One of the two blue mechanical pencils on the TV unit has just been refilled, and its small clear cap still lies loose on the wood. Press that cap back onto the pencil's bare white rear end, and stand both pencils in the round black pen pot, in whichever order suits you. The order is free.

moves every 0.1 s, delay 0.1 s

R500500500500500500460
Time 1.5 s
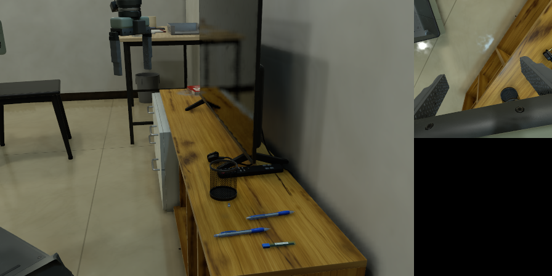C519 R443550539500600500558500581110e420483529

R504500495500499499460
R511500487501496497460
R520499475501492494500
R529498464501489490460
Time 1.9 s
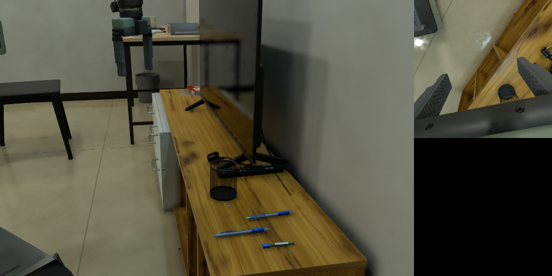C519 R448549533505600501553496585072e422483523

R535497456501488488460
R540495451501486487500
R542494449500485486500
R543492447498485485500
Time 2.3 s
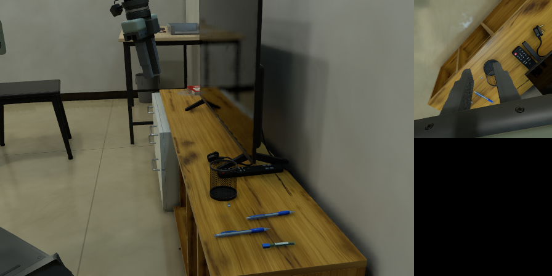C519 R465548512523597506532487594032e425483503

R542490448497486485500
R542488449497486485500
R542487448497486485500
R542485448496486484500
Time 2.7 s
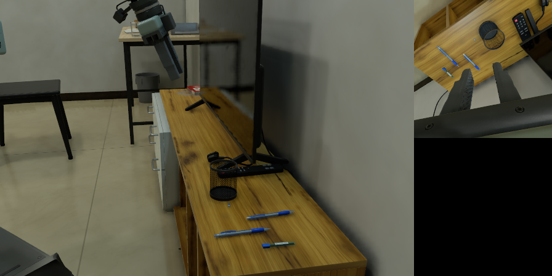C519 R483543489542590510508486599032e430483482

R541484450495487485500
R540483451495488485500
R536484456495490486500
R529486463495492488500
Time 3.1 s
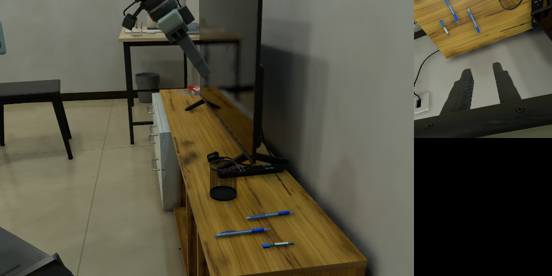C519 R500536468558580513487494599032e437483463

R522488472496494491500
R516491480497496493500
R510494489498498496500
hold
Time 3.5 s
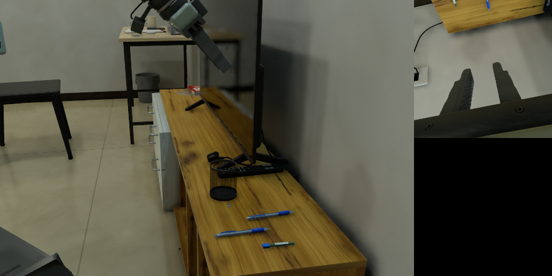C519 R507533458565575514479500598032e440483454

hold
hold
hold
R500500500
R500502500
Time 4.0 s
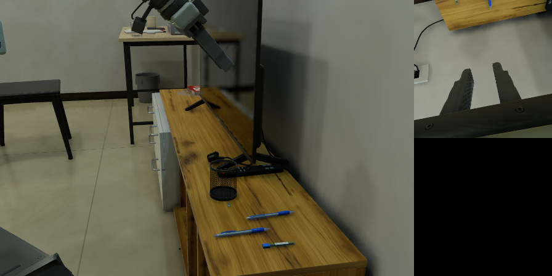C519 R508533458565575514479500598032e440483454

R500505500e500505499
R500509500e500509499
R500512500e500513499
R500515500e500516499
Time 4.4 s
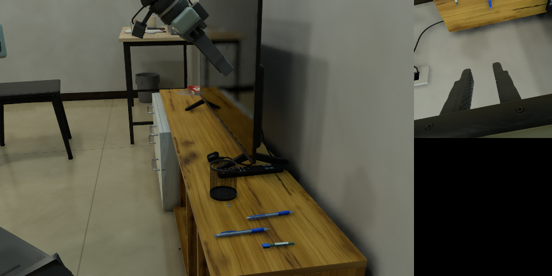C519 R508536458565575514479500598032e440486454

R500518500e500518499
R500522500e501520500
R500525500e502521500
R500528500e504522500
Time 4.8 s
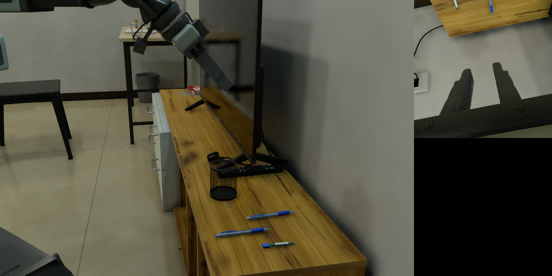C519 R508546458564575513479500598032e440495454

R500526500e502522500
R500524500e501521500
R500525500e501521500
R500526500e501521500
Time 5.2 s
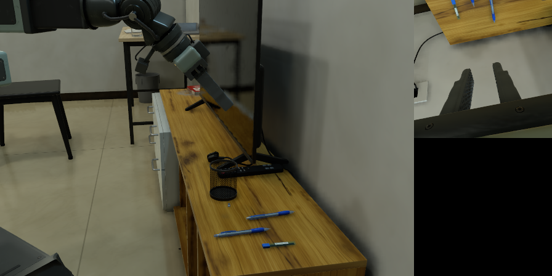C519 R508556458564576513479500598032e441505455

R500525500e501521499
R499524500e500521499
R500524500e500521499
R500524500e501521499
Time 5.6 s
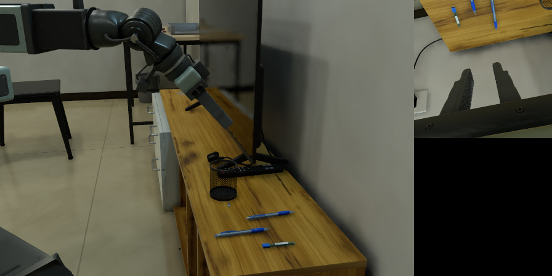C519 R507565458564576513479500598032e440513455

R500525500e501522499
R500525500e501521499
R500525500e501521500
R500525500e501521500
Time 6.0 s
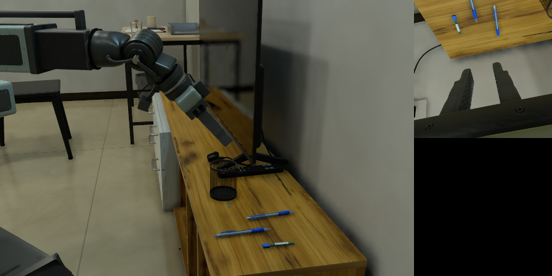C519 R508575458564576513479500598032e441523455

R500523500e500521499
R500524500e500521499
R500524500e501521499
R500525500e501521500
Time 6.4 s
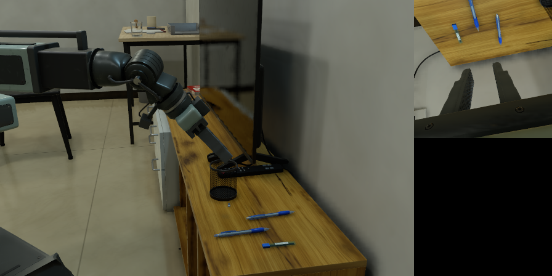C519 R508586458564576513479500598032e441535455

R500524500e501521500
R500524500e500521499
R500524500e500521499
R500525500e501521500
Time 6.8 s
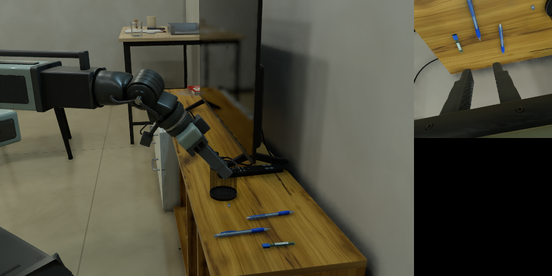C519 R508596458564576513479500598032e441545455

R500524500e500521500
R500524500e500521499
R499525500e501521499
R499525500e500521500
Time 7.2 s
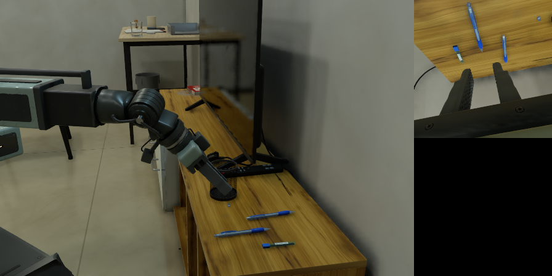C519 R507606458564576513479500598032e440555455

R500524500e501521500
R500524500e501521499
R500524500e501521499
R500523500e500521499
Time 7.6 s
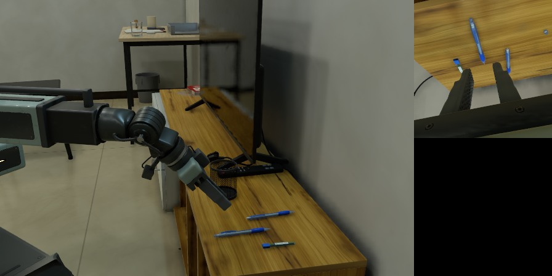C519 R507615458564576513479500598032e440563455

R500521500e499521499
R500518500e497520499
R500513500e499515499
R500508500e500509499
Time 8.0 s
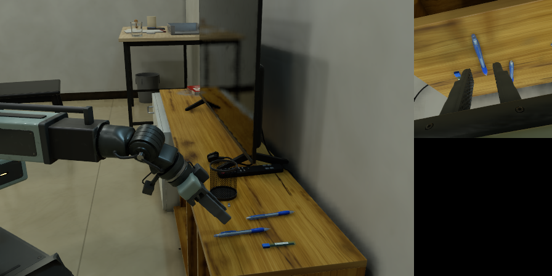C519 R507624458565575514479500598032e440574454

R500505500e500505499
hold
hold
hold
R500502500500500501500
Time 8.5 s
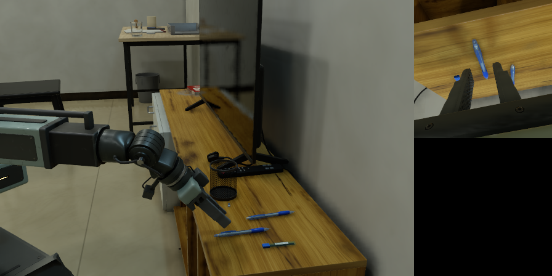C519 R507625458565575514479500598032e440575454

R500506500499500503500
R500509500499500506500
R500512499498500508500
R499512498498500509500
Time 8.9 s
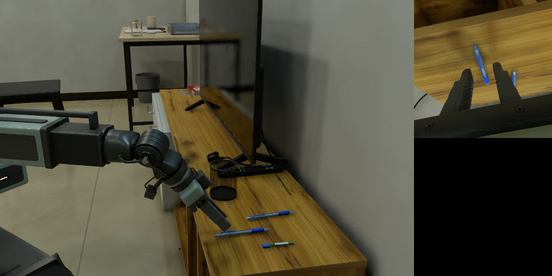C519 R507629458558580512479500598032e444575455

R499513498498500509500
R499511499498500508500
R499509500498500507500
R500506500499501505500
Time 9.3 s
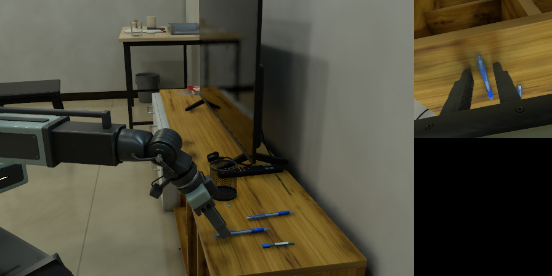C519 R507634457548587510479500598032e450575456

R500504500500501503500
R500502500500500502500
hold
hold
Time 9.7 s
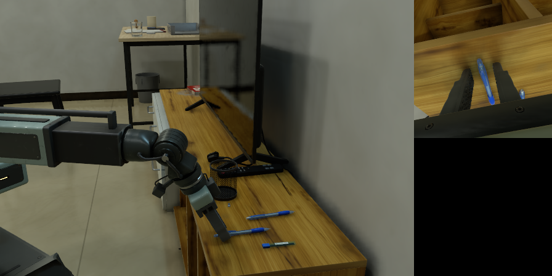C519 R507635457545589509480500598032e452575456

hold
R500499500500500500475
hold
hold
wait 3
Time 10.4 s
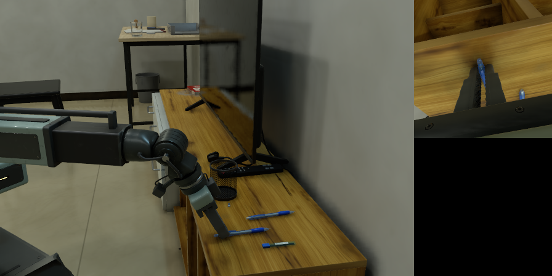C519 R507635457545589509480500598009e452575456

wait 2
R499494499500500495500
R499487499501500489500
R499478501505500484500
R499471503511501482500
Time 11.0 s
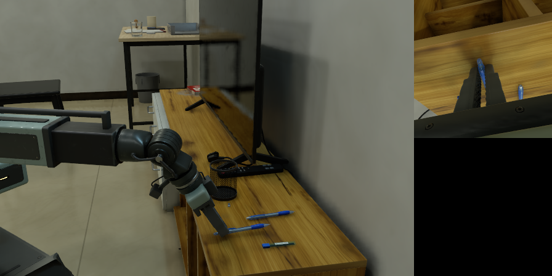C519 R507631457555583511480500598009e444575455

R499473504519506487500
R501476506526511494500
R502479506529513498500
R501482505529513501500
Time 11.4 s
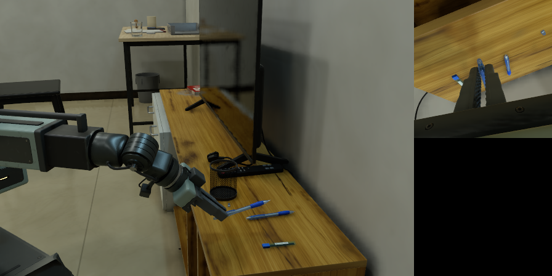C519 R507620459570567526490472596009e436575448

R501483505528513503500
R502483506528513505500
R502484505528512506500
R501484505528512507500
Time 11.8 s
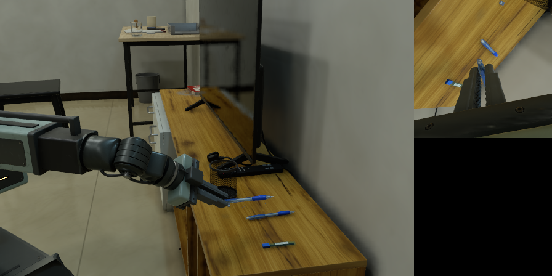C519 R507613462573556539511434574009e435575443

R501484506529512507500
R501484506529511508500
R501484506529510509500
R502484506528510510500
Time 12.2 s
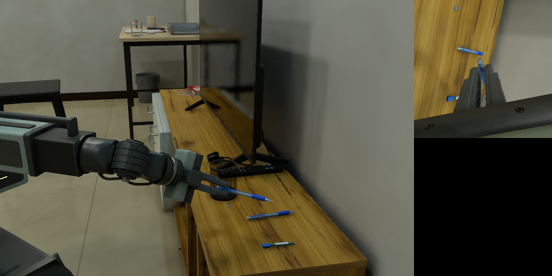C519 R508607464575547547529414541009e434575441

R502484506528509510500
R501484506528508511500
R501484507529508512500
R501484508529507512500
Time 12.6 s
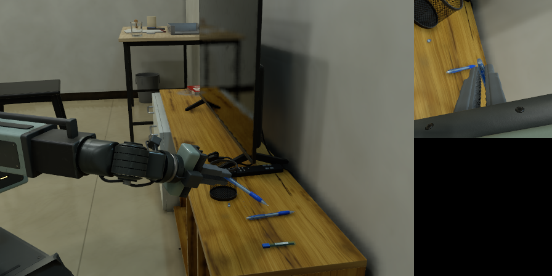C519 R509599467575536555549413491009e435575438

R501483510528506512500
R500483512528505513500
R499482515528504515500
R499483519527504515500
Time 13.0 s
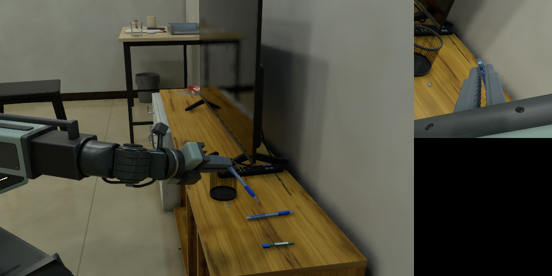C519 R509593471574526561560433456009e436576438

R497483524527503515500
R496484527527502515500
R496486530526502516500
R495487532525501516500
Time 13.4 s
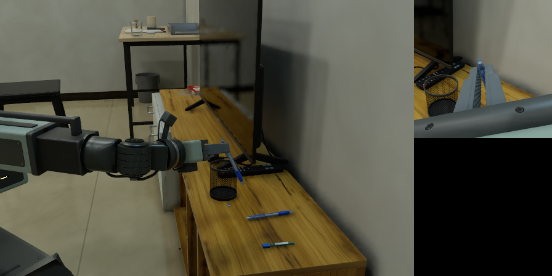C519 R508585483572515567569478431009e435575446

R495489529521501514500
R496492525517500511500
R497494519512500508500
R498496513508500506500
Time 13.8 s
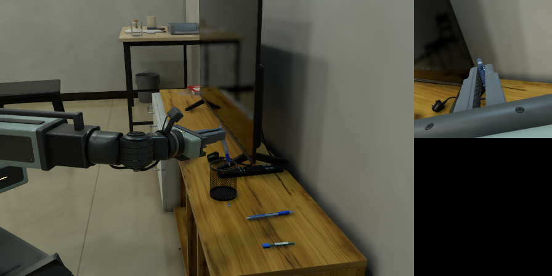C519 R506582494571509570569511429009e434575453

R498497507
R500498502501499501500
R500499500
hold
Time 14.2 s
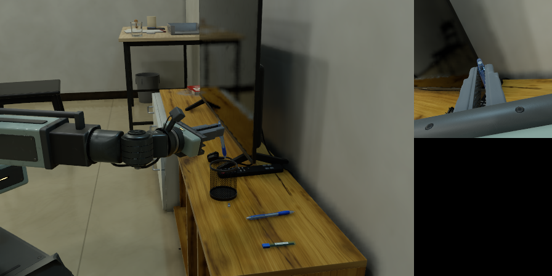C519 R506581498570507571569520430009e434576456

R500500500
R502504501498501502500
R503509503497501503500
R505516505495500505500
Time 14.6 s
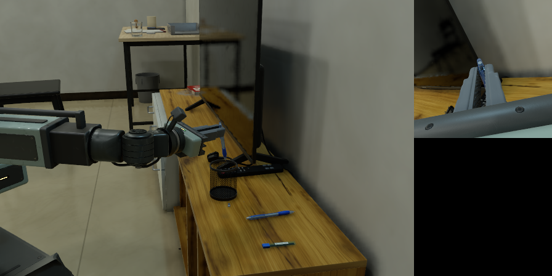C519 R506582499570511570568520429009e435575457

R508523507493500507500
R509527508491500508500
R510530509490500509500
R510530508490500509500
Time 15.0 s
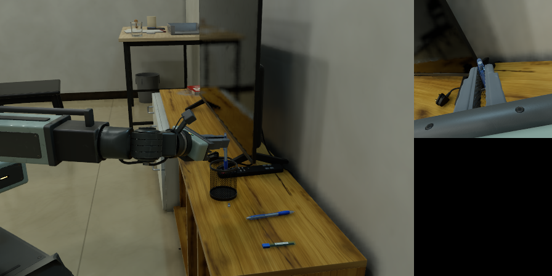C519 R510594502568528568566519427009e440575461

R509527507491500508500
R508523506492500506500
R506519505493500505500
R504514504495500504500
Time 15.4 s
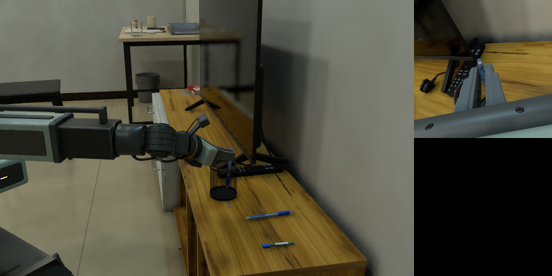C519 R514603504564541564564517425009e445575464

R503509503497500503500
R501505501
R500502500
hold
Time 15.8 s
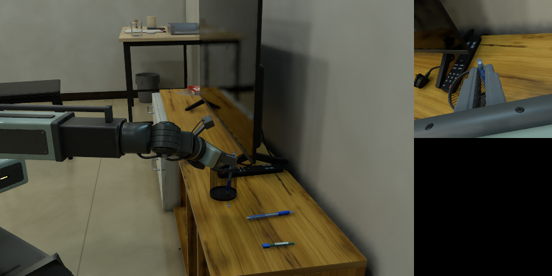C519 R515606505563547563563517424009e448575467

hold
R501500500500500500521
hold
R500500500
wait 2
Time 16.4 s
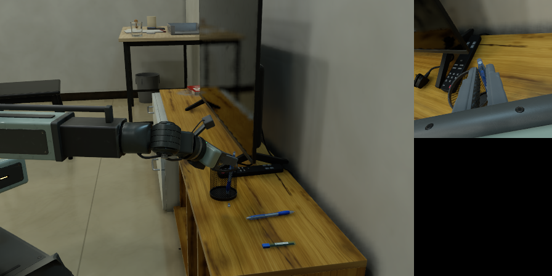C519 R515606505563547563563517424030e448575467

hold
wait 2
R494497494501500499500
R488495488501500497500
R486496483497498494500
